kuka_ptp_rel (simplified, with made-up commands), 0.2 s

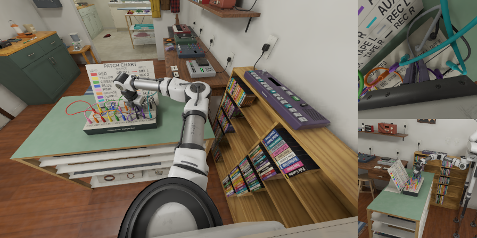R joints 25 97 -96 89 85 -84 90, 813 166 840, 18 -9 -98, -43 -90 0, 11. Torso joints 569. Base. Camera 248 -9 1358, 66 -8 -75, -12 -99 0

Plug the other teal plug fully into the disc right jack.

PTP_REL {A1 0.54, A2 1.56, A3 0.86, A4 0.10, A5 1.58, A6 1.08, A7 -10.53}
GRIP(10.6)
